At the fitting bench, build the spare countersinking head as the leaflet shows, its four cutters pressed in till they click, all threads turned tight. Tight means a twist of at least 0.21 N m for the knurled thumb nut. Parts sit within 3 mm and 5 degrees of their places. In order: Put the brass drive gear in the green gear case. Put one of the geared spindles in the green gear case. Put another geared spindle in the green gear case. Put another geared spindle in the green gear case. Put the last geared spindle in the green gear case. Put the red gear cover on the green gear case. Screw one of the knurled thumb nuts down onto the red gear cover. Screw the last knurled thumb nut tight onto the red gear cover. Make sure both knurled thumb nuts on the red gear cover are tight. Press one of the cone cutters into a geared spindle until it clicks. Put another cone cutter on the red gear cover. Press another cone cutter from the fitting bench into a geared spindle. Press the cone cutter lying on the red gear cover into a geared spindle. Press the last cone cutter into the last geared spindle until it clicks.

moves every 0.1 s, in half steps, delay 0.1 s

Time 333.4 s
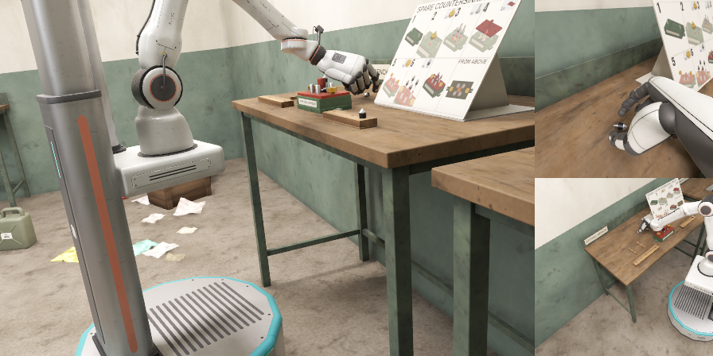C516 R577544632542579545576497435018t530538677i530599678m508557591r486553584l469554577e450435581

hold
hold
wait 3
Rt495501500i501495500
hold
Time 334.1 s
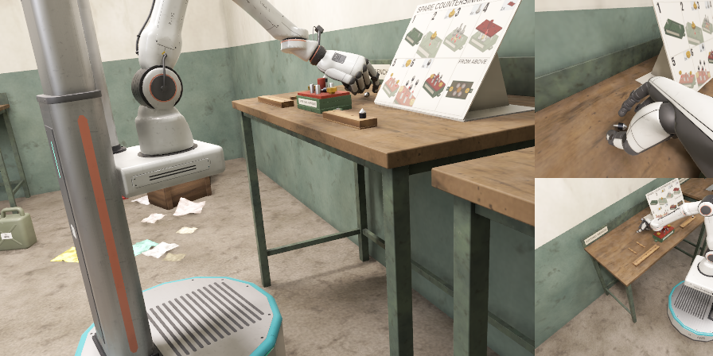C516 R577544632542579545576497435019t534537677i529599678m508557591r486553584l469554577e450435581

Ri500495500
hold
hold
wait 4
R500498497500494500500
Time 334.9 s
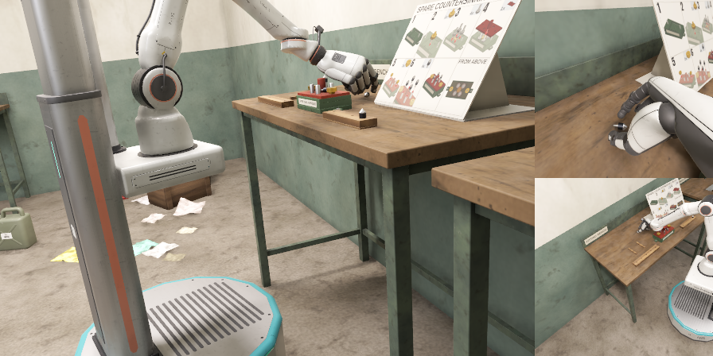C516 R577544632542579545576497435015t529538677i530593678m508557591r486553584l469554577e450435581

R501500493500490503500
R501502488500486503500
R501500488502484501500
R502502491502486501500
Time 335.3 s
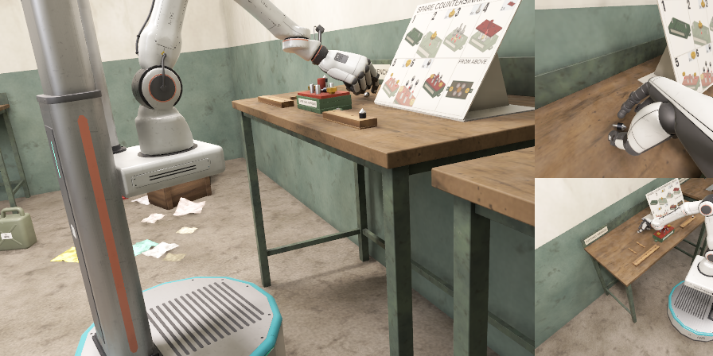C516 R577544631537579549581498442015t529538677i530593678m508557591r486553584l469554577e450435579

R501504493502492501500
R500506497502496501500
R498504499
R498502499
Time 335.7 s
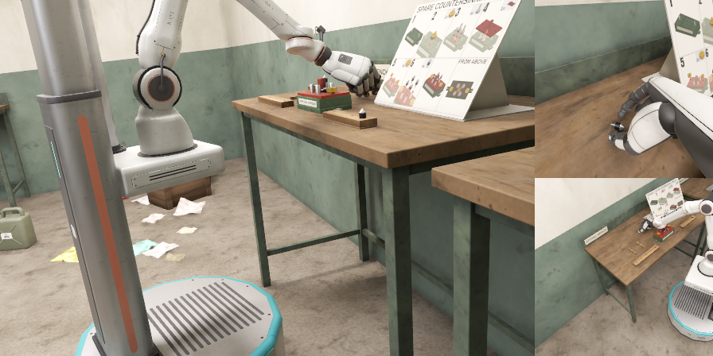C516 R577545630533579551584499446015t529538677i530593678m508557591r486553584l469554577e451435578

Rt499500500
Rt498500500
hold
Rt499500501
R500502500t500500501
Rt501500501
Rt501500500
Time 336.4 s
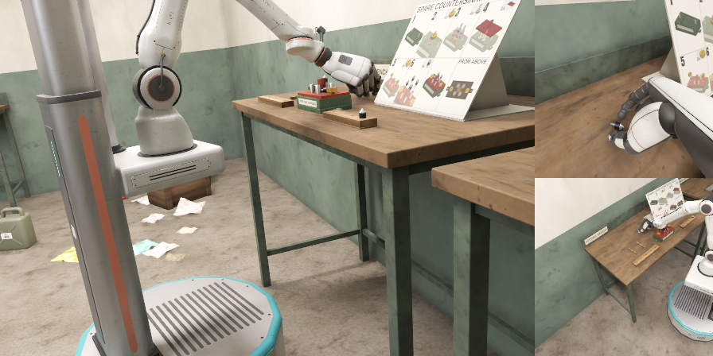C516 R577546630533579552584500446015t532539678i530593678m508557591r486553584l469554577e451435578

Rt500499499
Rt500497499
Rt499496499
Rt497498500i500501500
Rt497501500i500502499
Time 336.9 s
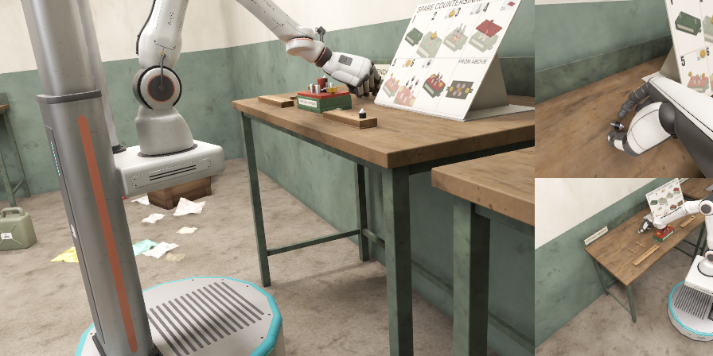C516 R578546630534579551584499446017t531536677i530593678m508557591r486553584l469554577e451435579

Rt497507501i501496500
Ri501496500
Rt493504501
Rt493505501i500496500
Rt492506500
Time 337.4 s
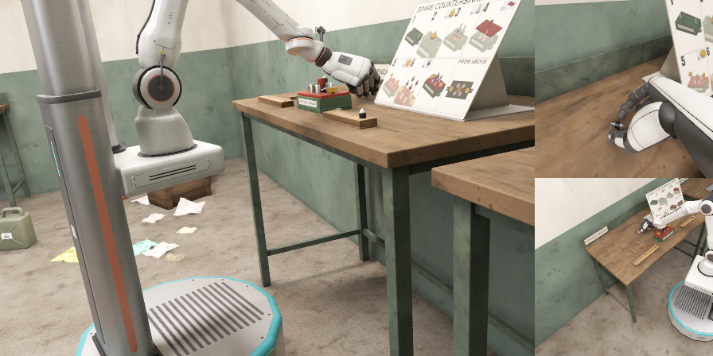C516 R577546630533579552584500446012t530540678i531590678m508557591r486553584l469554577e451435578

Rt493507500i500496500
Rt494506499i500496500
Rt495505499i500496500
R500506497t496504499i500496500
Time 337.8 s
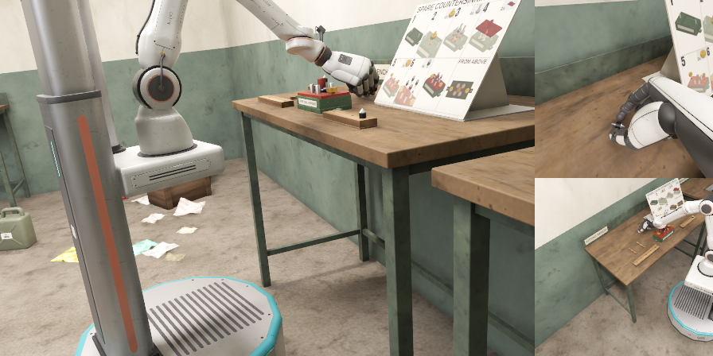C516 R577545631533579552584500446006t529543679i531584678m508557591r486553584l469554577e451435578

Rt497503500i499496500
Rt498503500i500496500
Rt498503500i499495499
Rt499502500i500493498
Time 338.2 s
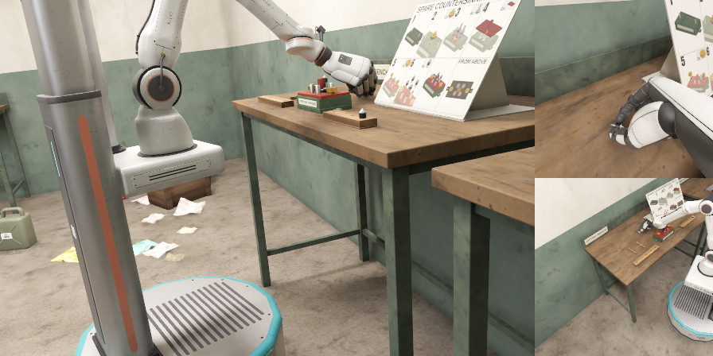C516 R577545630533579552584500446003t530544679i530580678m508557591r486553584l469554577e451435578

hold
Ri500495498
Ri499495498
Rt497503499i499494497
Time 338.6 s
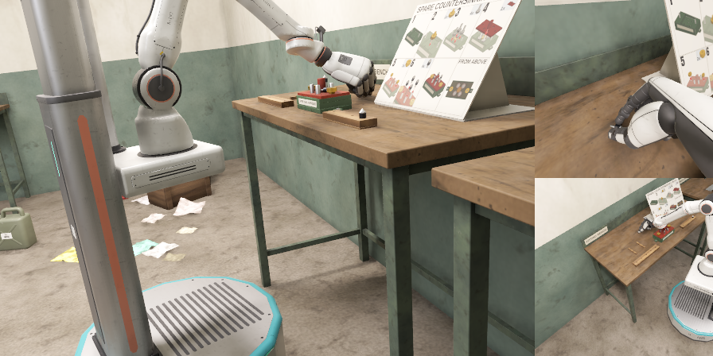C516 R577545630533579552584500446001t531543679i530575677m508557591r486553584l469554577e451435578

R500502500t496503499i498494497
R500500500i499494498
Rt495504499i499496499
R498498499i501497500
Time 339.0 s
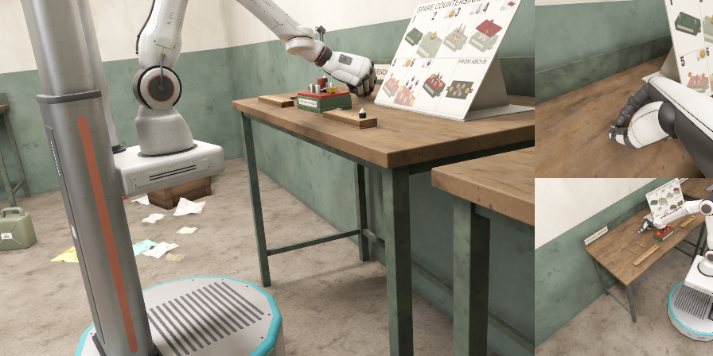C516 R577545630533579552584500446001t530543679i529572676m508557591r486553584l469554577e451435578

R498496499i501499500
R498494499i501500500
R498492499t498504500i501500500
Rt501504500
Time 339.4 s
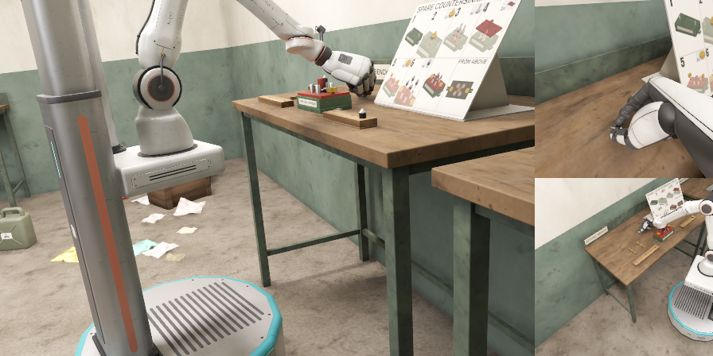C516 R577545630533579552584499446000t527544679i530574677m508557591r486553584l469554577e450435578

Ri500501499
Rt502503500i500502500
Rt502503500i499501500
Rt502503500
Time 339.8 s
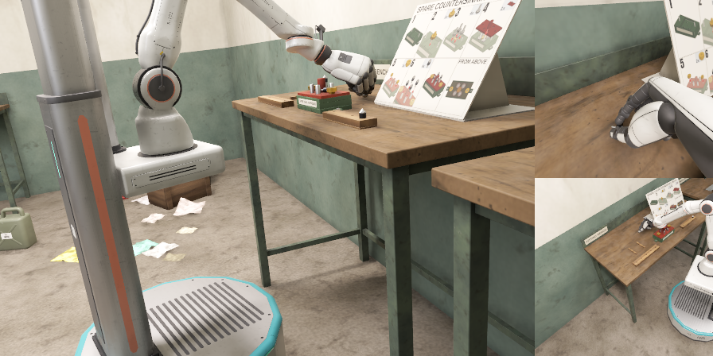C516 R577544630534579551584499446000t528547679i530576676m508557591r486553584l469554577e450435578

Rt505494499i499504500
R500498500t506497499i499504500
Rt504497498
Rt497494499i500504500
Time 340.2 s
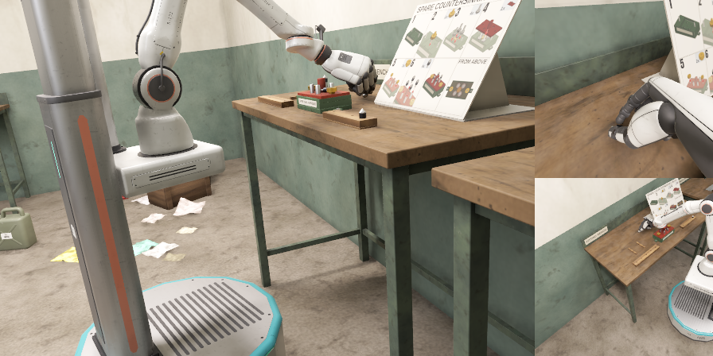C516 R578544630534579551584499446002t534544678i529579677m508557591r486553584l469554577e450435578

Rt495493500i501504500
Rt495496500
Ri501504501
Ri500505501
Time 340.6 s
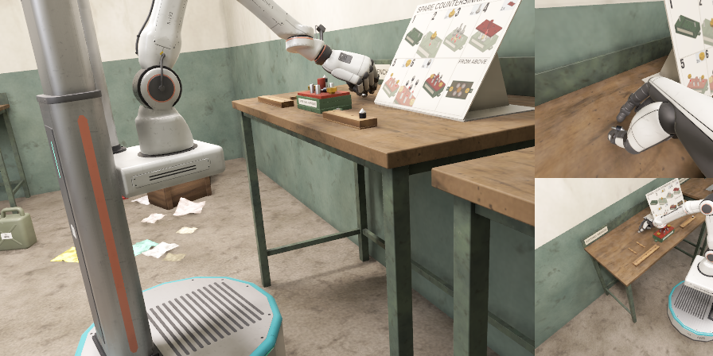C516 R578544630534579551584499446010t529539678i530583677m508557591r486553584l469554577e450435578

Ri500505501
Ri500505501
hold
Rt500501500i500503500
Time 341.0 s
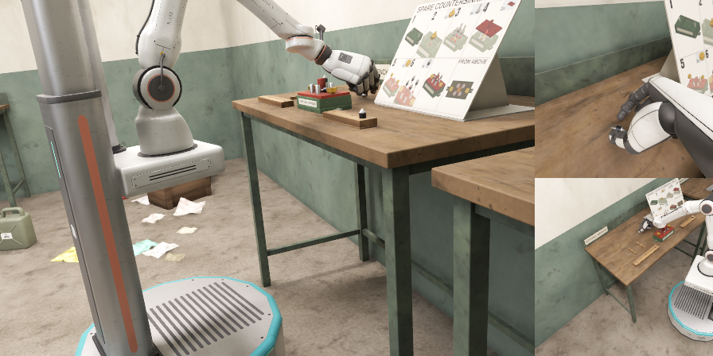C516 R578544630534579551584499446013t529540677i530590678m508557591r486553584l469554577e450435578

hold
R497498498502502501500i500501500
R495498496502506504500
R495500494505510506500
R495500494505512509500
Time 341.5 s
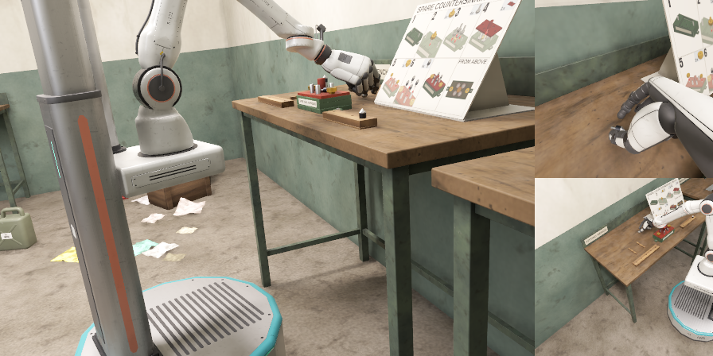C516 R577544630534579551582502444012t529541677i530592678m508557591r486553584l469554577e450435578

R494502495504510508500
R497504498502506504500
R498506499
hold
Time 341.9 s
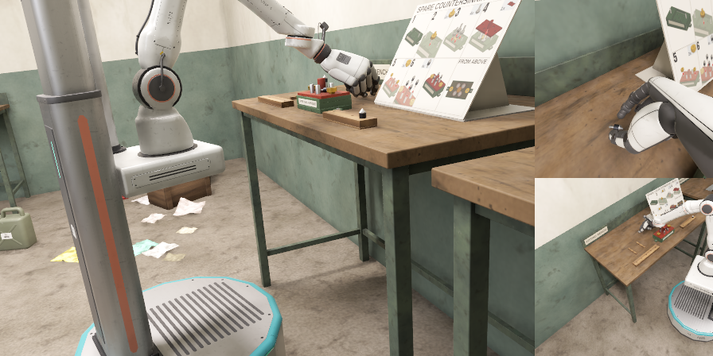C516 R577545629534579552578507438012t529541677i530592678m508557591r486553584l469554577e450435579

R498500499500500500500
Ri500499500
hold
Ri500499499
Ri499499499
Rt499512499i500502500
Rt499513498i501496500
Rt500514498i501492498
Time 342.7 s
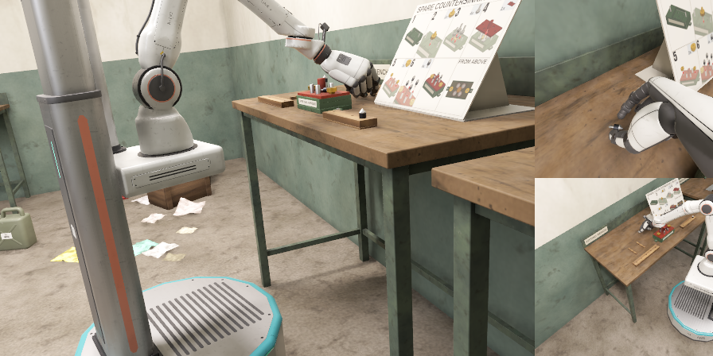C516 R577545629534579551578507438006t529546677i530591677m508557591r486553584l469554577e450435579

Rt501514497
Rt502513497
R498498499t502516495
Rt502516494
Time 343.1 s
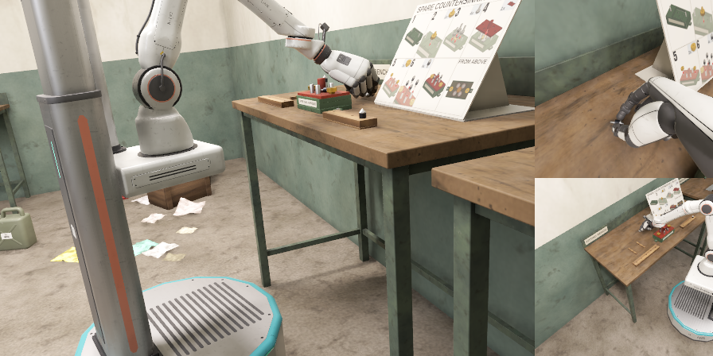C516 R577545629534579552578507438000t529558675i531587677m508557591r486553584l469554577e450435579

Rt502514495i499494498
Rt502511496i500491497
Rt501508497
hold
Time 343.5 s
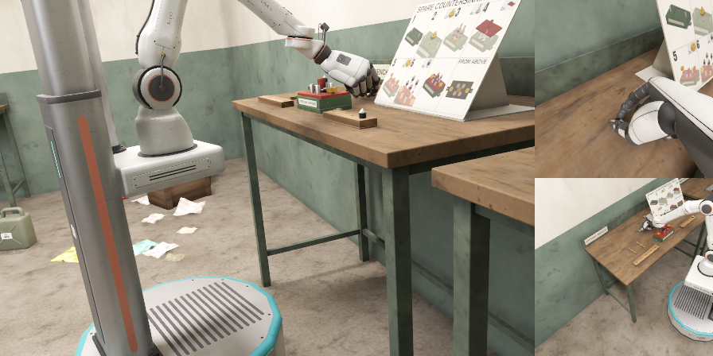C516 R576545629534579552578507438000t531563674i532590677m508557591r486553584l469554577e450435579

hold
R498498499
R498496499
R498494499
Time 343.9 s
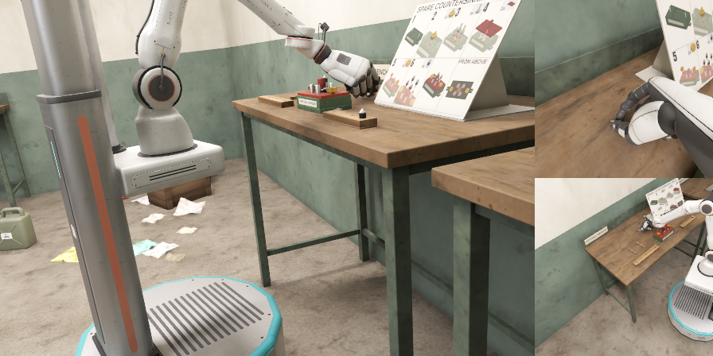C516 R577545629534579551578507438000t531563674i532589677m508557591r486553584l469554577e450435579

R498492499
R498492499t502505498
R498492499t502506498i500497499
Rt502507497i500497499
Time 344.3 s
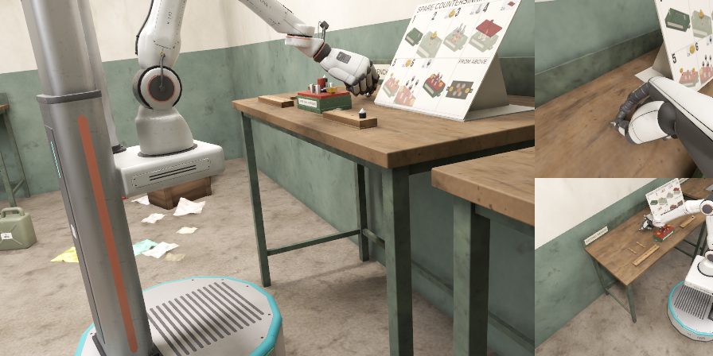C516 R576544629534579551578507438000t532567672i532584675m508557591r486553584l469554577e449434578

R500494500t500507497
hold
hold
hold
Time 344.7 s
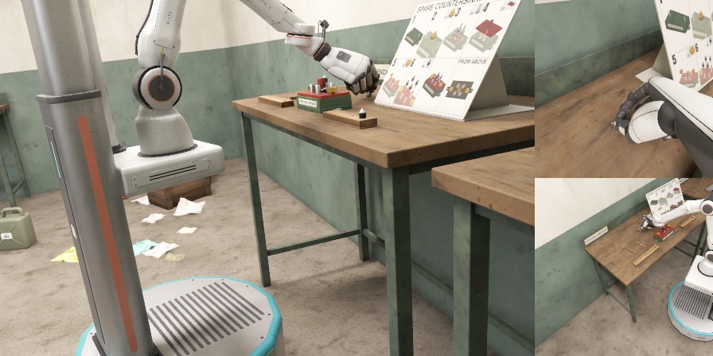C516 R577543629534579551578507438000t532568672i532585676m508557591r486553584l469554577e449434578

hold
R498484499499500502500
R500470500495500504500
R503472502487498507500
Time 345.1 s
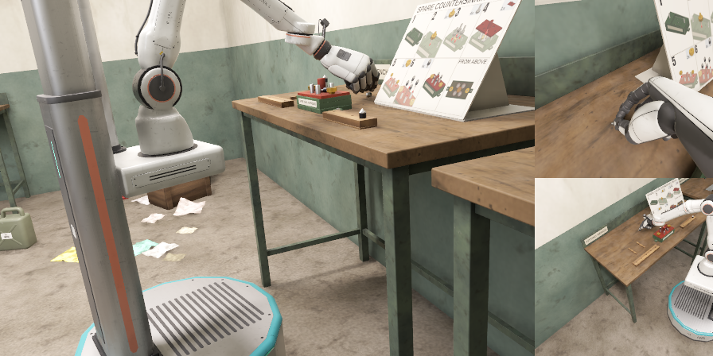C516 R577540629533580550578507438000t532569672i532585676m508557591r486553584l469554577e448434578

R505486504479498514500
R507490508474498518500
R507490511471496518500
R508490509471496518500
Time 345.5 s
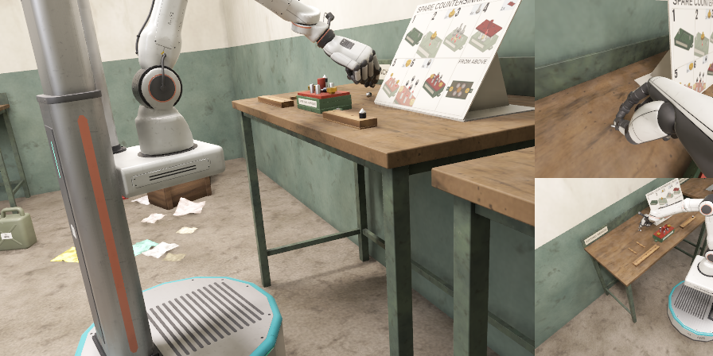C516 R578538630523591535579504438000t532569672i532585676m508557591r486553584l469554577e451436581

R507492508471496518500
R507492508471496518500
R508490509472496516500
R508492506473498515500
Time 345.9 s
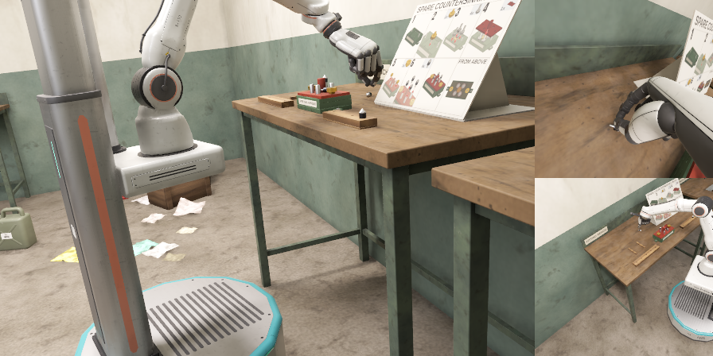C516 R579537631509598515580501439000t532569672i532585676m508557591r486553584l469554577e459440588

R506494505476498514500
R504494505481498511500
R503496502488498506500
hold
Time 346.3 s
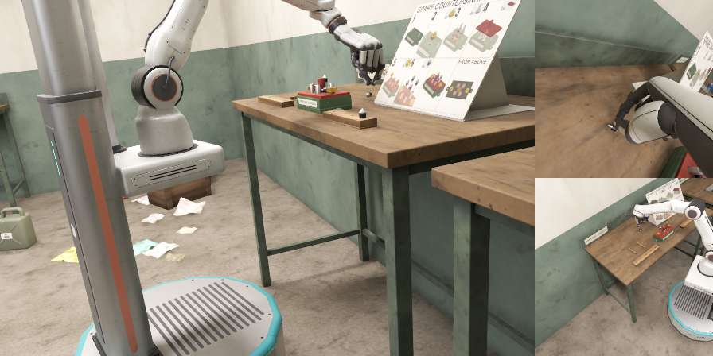C516 R580536631501600501580499440000t532569672i532585676m508557591r486553584l469554577e464445593

R498498499499500502500
R498498499
hold
hold
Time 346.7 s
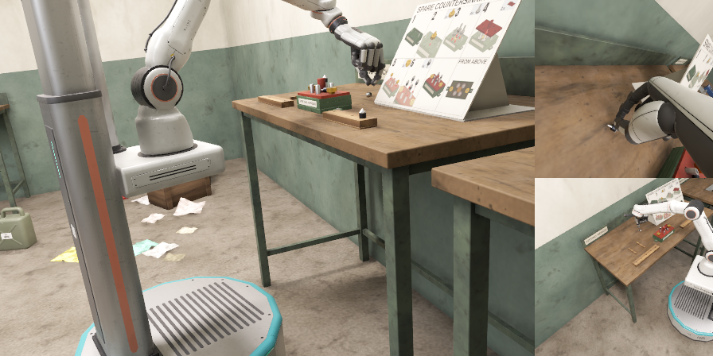C516 R580536631500600500580500440000t532569672i532585676m508557591r486553584l469554577e465446593

hold
R500498497
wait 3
Rt499504498i499499500
Rt497486505i500515505m500501502
Rt494454509i498534506m500502507r500500502l501500502
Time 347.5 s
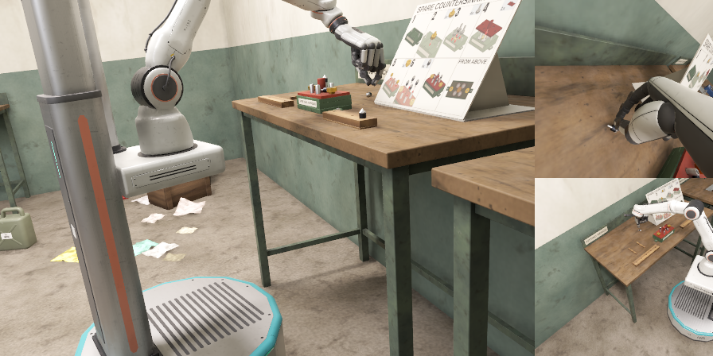C516 R580536631500600500580500440000t531567672i532589677m508557591r486553584l469554577e465446593

Rt491428506i493550502m501502510r500501504l501501504
Rt493437500i491542497m501501509r500503508
Rt496458494i492528494m501503507r500503507l500502506
Rm500503505
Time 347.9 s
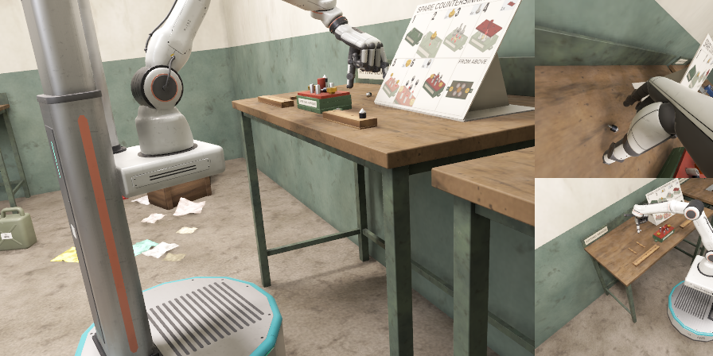C516 R580536631500600500580500440088t522492677i523643678m509560603r486556591l470555582e465446593

Rt499492498r500501502l501500502
Rr500501502l501500501
hold
Rr500500501
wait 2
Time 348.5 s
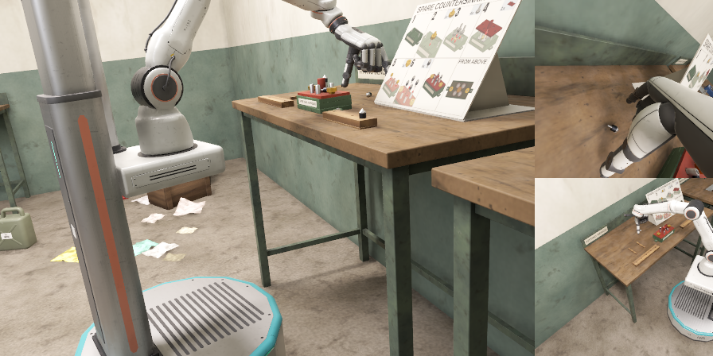C516 R580536631500600500580500440099t521484675i522648676m509562606r486557594l470555585e465446593

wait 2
Rt500508502i500490502
R501500498t500513502i500484502
R501500498500498500500t500515501i500483501
R498500499t500511500i500488500
R497500498t500509499i500488500
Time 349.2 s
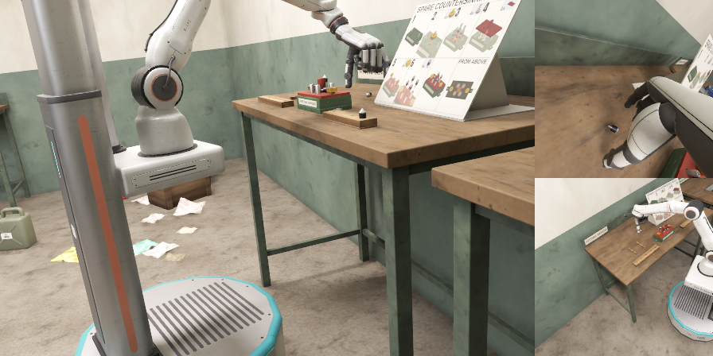C516 R580536631500600500581500441073t521500677i522629678m509562606r486557594l470555585e465446593

Rt500511500i500487500
R500500497t500511500i500488500
R500500497500498500500t500512500i500488492
R498500499t500510499i500488484
